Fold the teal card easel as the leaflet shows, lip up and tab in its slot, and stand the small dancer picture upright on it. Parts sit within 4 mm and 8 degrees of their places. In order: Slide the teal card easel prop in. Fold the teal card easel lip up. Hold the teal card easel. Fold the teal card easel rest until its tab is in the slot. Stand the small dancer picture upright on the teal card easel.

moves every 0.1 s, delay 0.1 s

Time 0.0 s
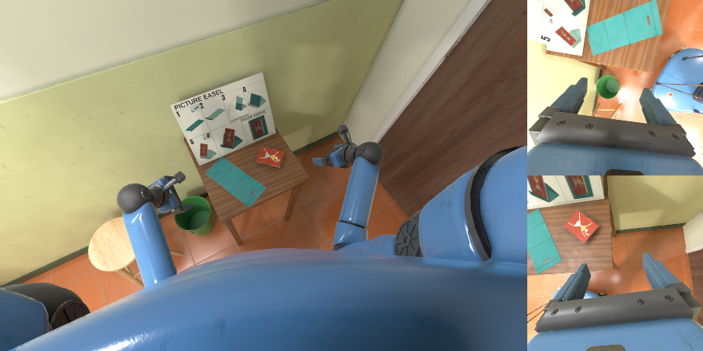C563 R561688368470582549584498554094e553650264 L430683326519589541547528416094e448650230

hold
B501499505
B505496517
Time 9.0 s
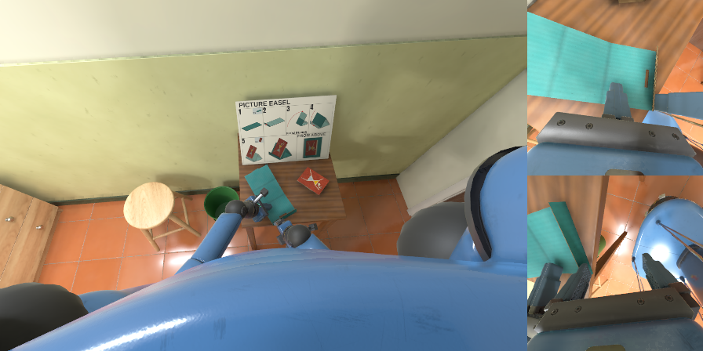C563 R520735302486596524548528417092e571644233 L507732330551580532551502414000e448650246

R497505507496500498500
R498504505498500499500
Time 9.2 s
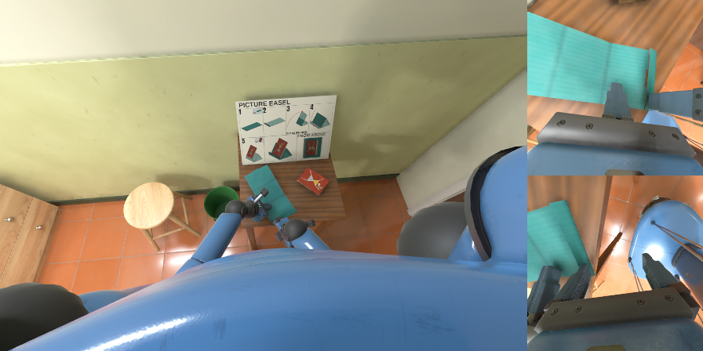C563 R519736303490598517549520415093e569645235 L507732330551580532551502414000e448650246

hold
R499504503 L500513495498500500500
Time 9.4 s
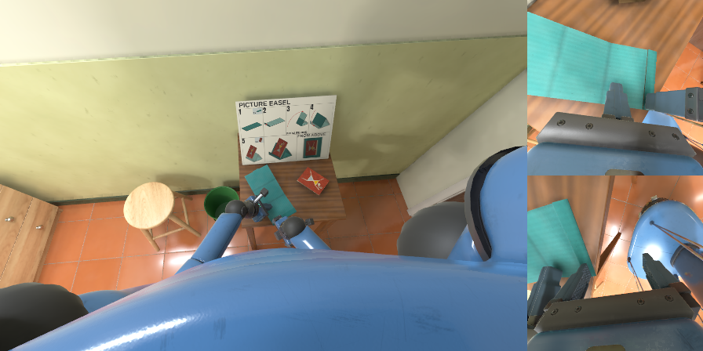C563 R519736304490598516550519415093e568646236 L507732330551580532551502414000e448650246

L499512495500501495500
R499504503498500499500 L499511495503501490500
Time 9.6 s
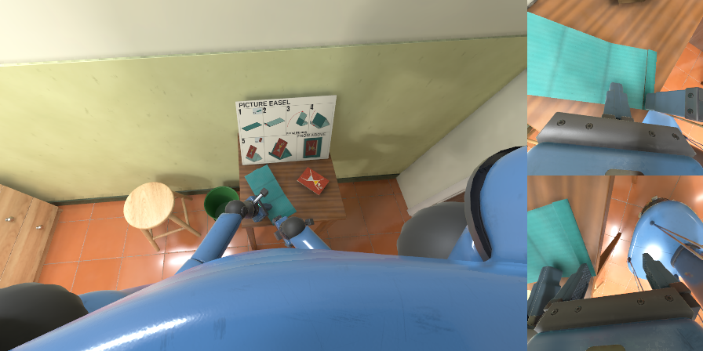C563 R519736304490598517549519415093e568646236 L507732330552579532551502414000e448650246

L499510495505500489500
L499509493505500489500
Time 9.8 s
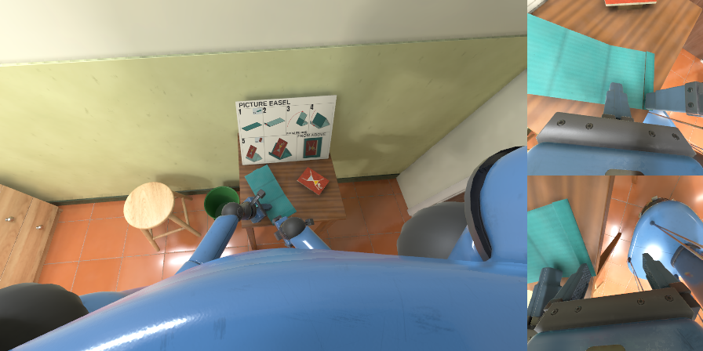C563 R519736304491598517549519415093e568646236 L507732330559573535551501414000e447650245

L499509485504501490500
R500503502 L500509481504501491500
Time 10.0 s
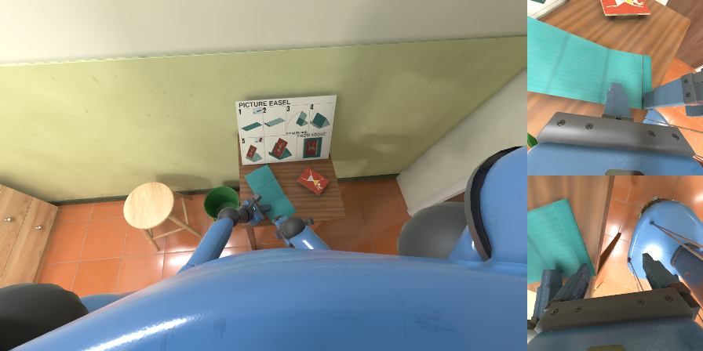C563 R519736304491598517549519415093e568646236 L506731329565565539551501414000e446651243

R502496499 L499510486502500495500
R504487495
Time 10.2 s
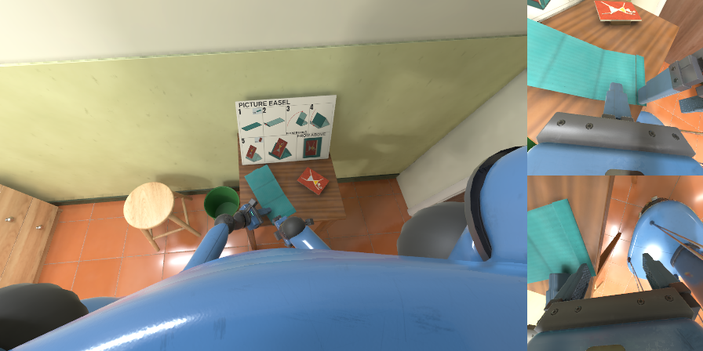C563 R519736304490598516550519415093e568646236 L506731325570558541550500414000e445651240

R505481497
R504479505500500500500
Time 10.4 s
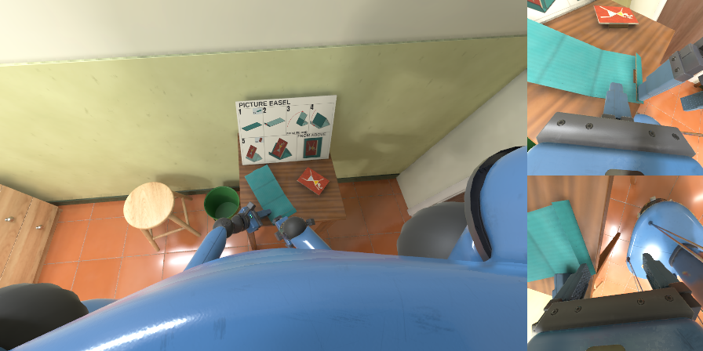C563 R520734303491598516550518415094e570645234 L506731324571555543551500414000e445651239

R502480518502500502500 L500510496
R500482530504500503500
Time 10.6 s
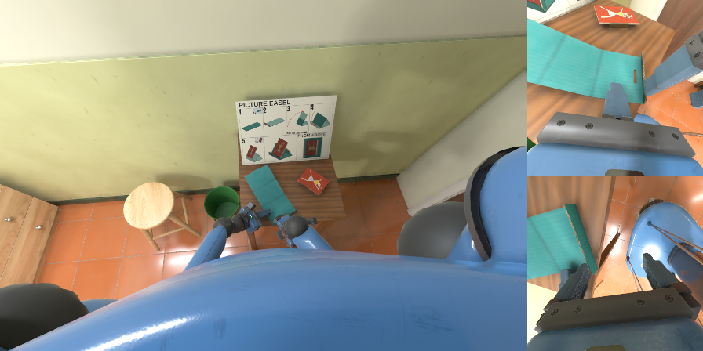C563 R521728303491598516550518415094e570645232 L506731324571556543551500414000e445651239

R494483540505500503500
R488484545505500502500
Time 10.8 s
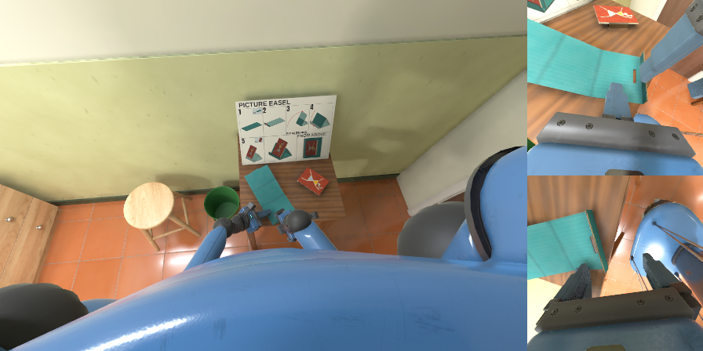C563 R521724309488597519549522416094e566645232 L506731324571556542551500414000e444651239

R484485546
R482487545
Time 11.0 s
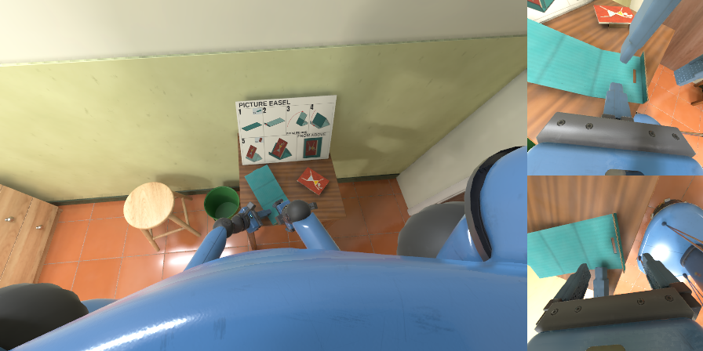C563 R518720319486596523549526417094e563647237 L506731324571556542551500414000e445651239

R481489544499500499500
R480491543498500499500
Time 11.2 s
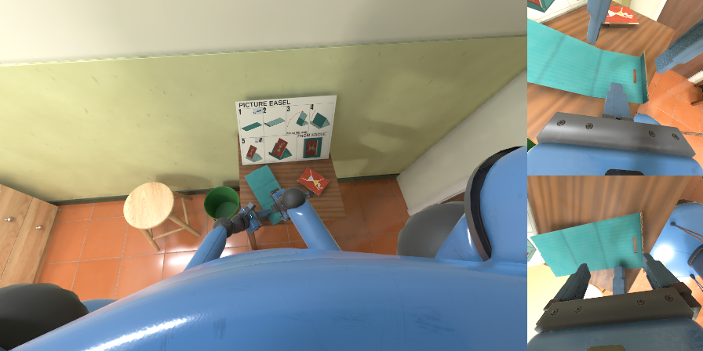C563 R514717328486596523549527417094e558649245 L506731324571556542551500414000e445651238

R479493542496500498500
R479496541493500496500
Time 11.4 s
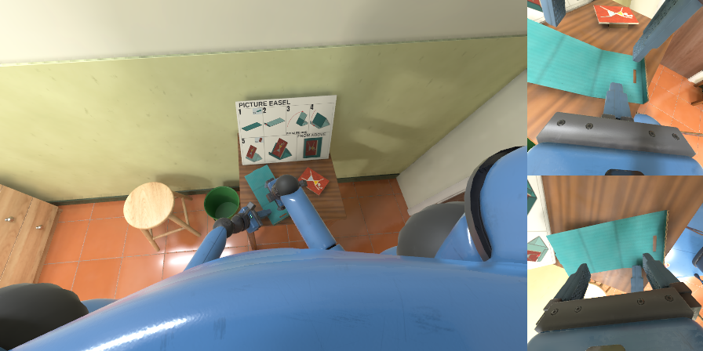C563 R510715338487597522549525416094e553650254 L506731324571556542551500414000e445651238

R480499539491500495500
R481503536489500494500
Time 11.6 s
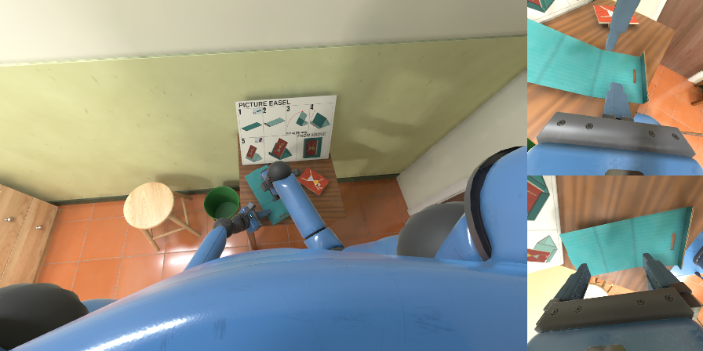C563 R505714347490598517550520415094e547650266 L506731324571556542551500414000e445651239

R482509532488500493500
R484513528489500493500
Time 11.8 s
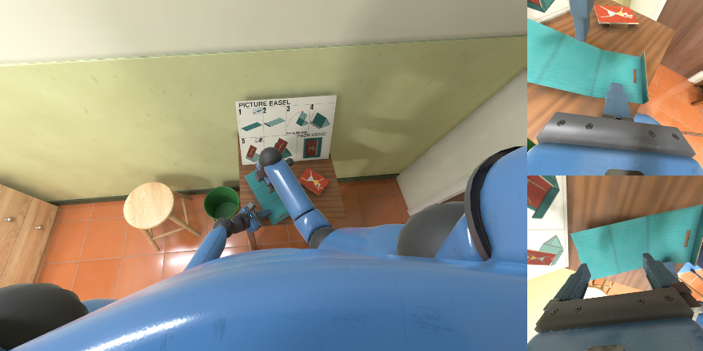C563 R501715355495599509550510414094e541648279 L506731324571556542551500414000e445651238

R489517520492500495500
R493520513496500498500
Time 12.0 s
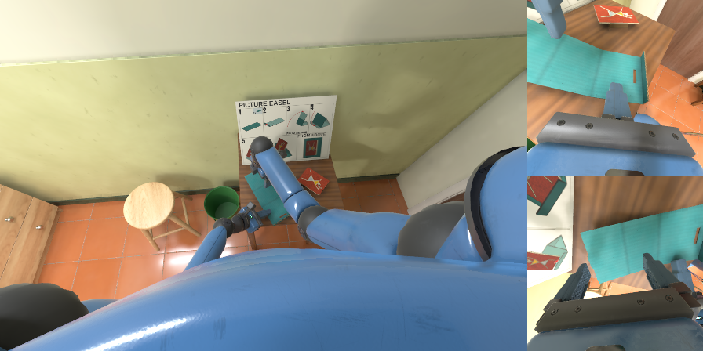C563 R497718361500600500551500414094e534643292 L506731324571556542551500414000e445651238

R497518506498500499500
R499511502
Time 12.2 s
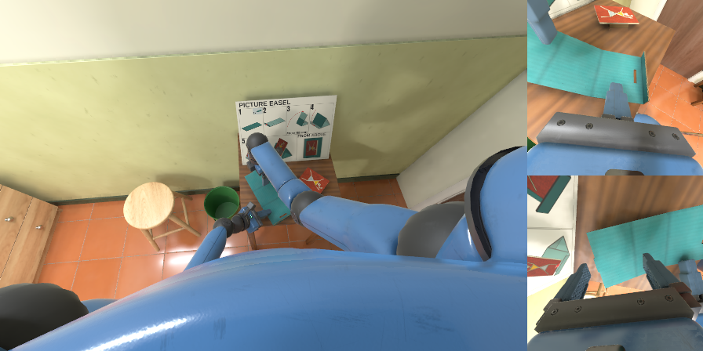C563 R496722364502600496551496414094e530638299 L507731324571556542551500414000e445651238

R500505500
hold
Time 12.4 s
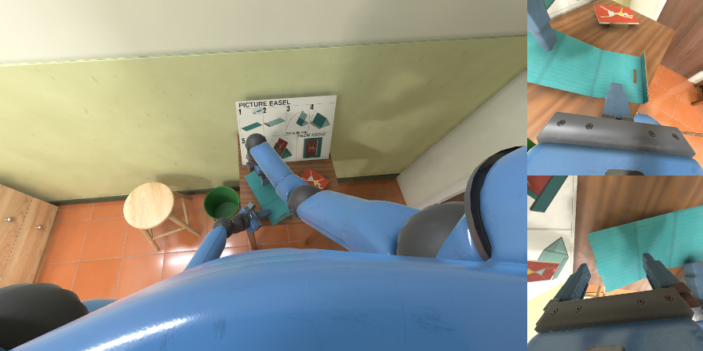C563 R495724364503600496551495414094e529637301 L506731324571556542551500414000e445651238

R500501501
hold
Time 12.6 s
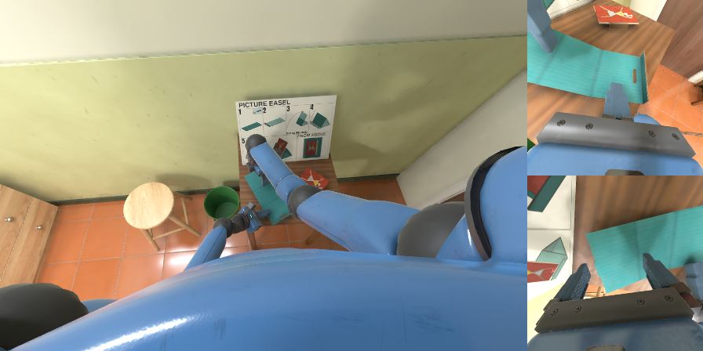C563 R495725364503600496551495414094e529637301 L506731324571556542551500414000e445651239

R501502501
R502507498502500502500
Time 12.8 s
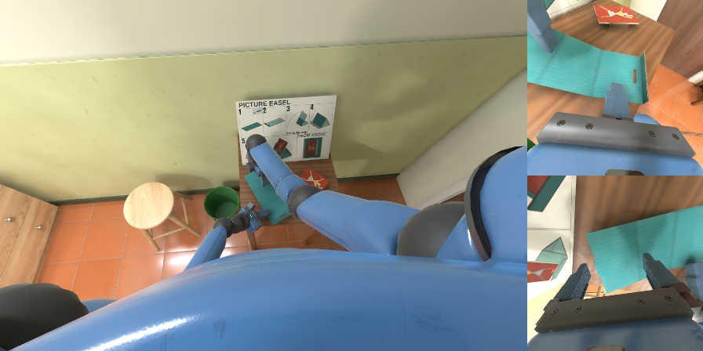C563 R495725364503600496551495414094e529637301 L506731324571556542551500414000e445651238

R504513494504499503500
R506511492504499502500
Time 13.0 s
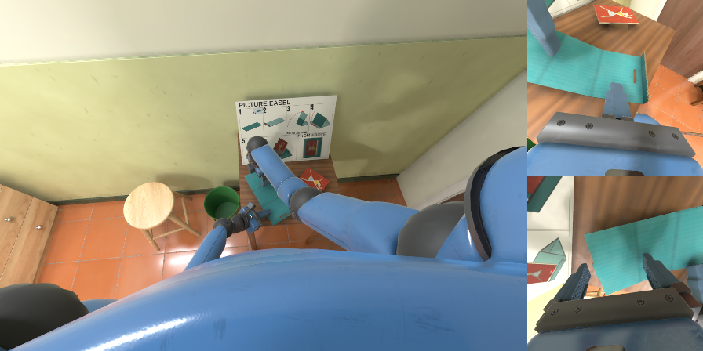C563 R496726364501600497551497414094e530638300 L507731324571556542551500414000e445651238

R505502493
R506487492
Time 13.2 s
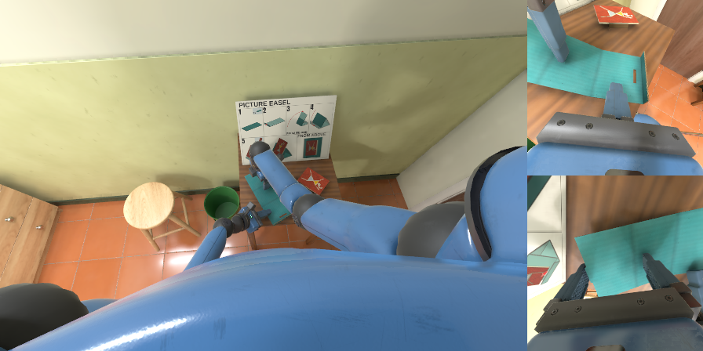C563 R497728361500600501551501414094e531640296 L506731324571556542551500414000e445651238

R507475489
R510476484504500502500
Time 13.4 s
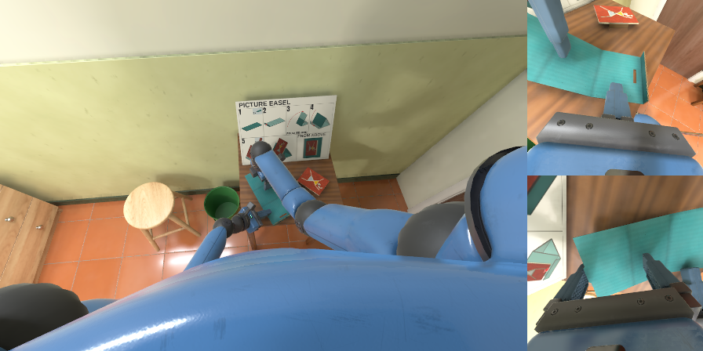C563 R498724360499600501551502414094e533642292 L507731324571556542551500414000e445651238

R513481479509500506500
R517484472511500507500
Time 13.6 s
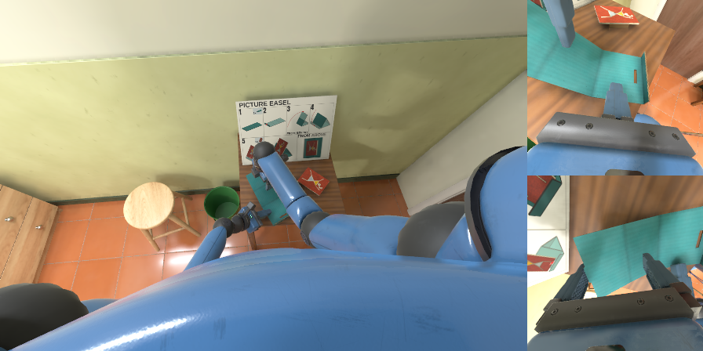C563 R500718357496600507551508414094e537645285 L507731324572556542551500414000e445651238

R521487466510500507500
R522490464510500506500
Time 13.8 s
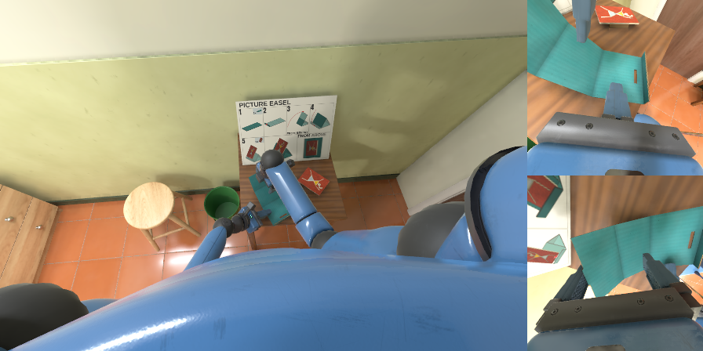C563 R503714351490598517550519416094e544649273 L507731324572556542551500414000e445651238

R523492464510500506500
R523498463509500506500
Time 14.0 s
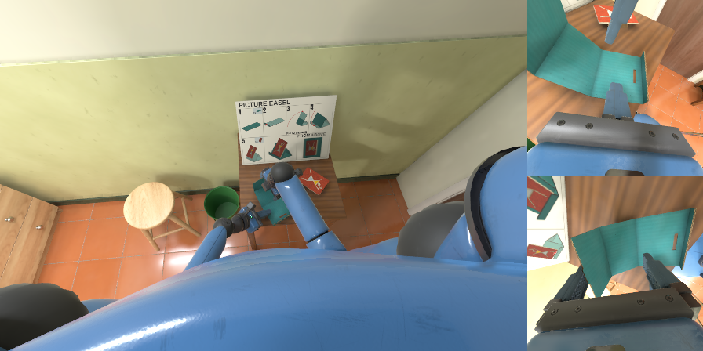C563 R508711343485596525549529418094e550651261 L506731324571556542551500414000e445651239

R523504463508500505500
R523512462506500504500
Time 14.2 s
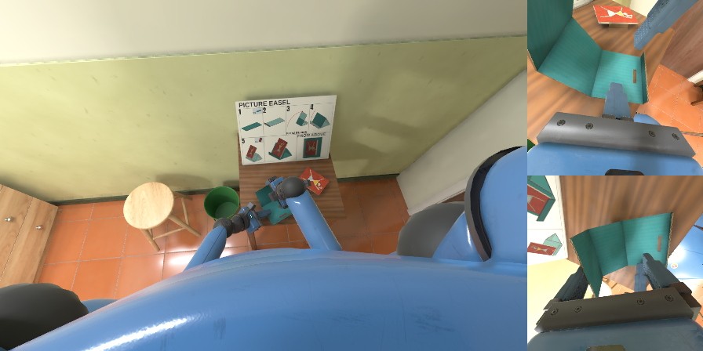C563 R513711335481593532548537420094e556650247 L506731324571556542551500414000e445651239

R523520462504500502500
R521529466
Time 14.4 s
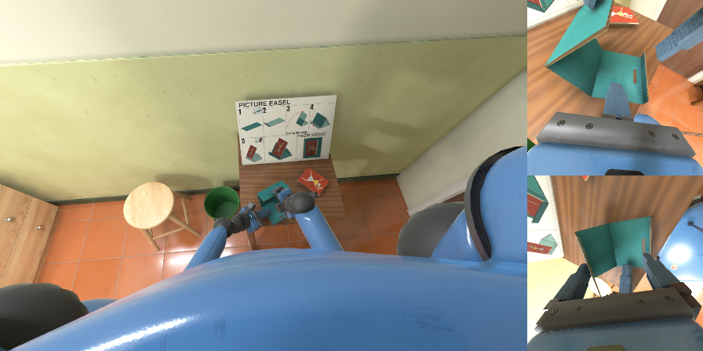C563 R518714326478591536546542422094e561647236 L506731324571556542551500414000e445651239

R518535471
R513532479
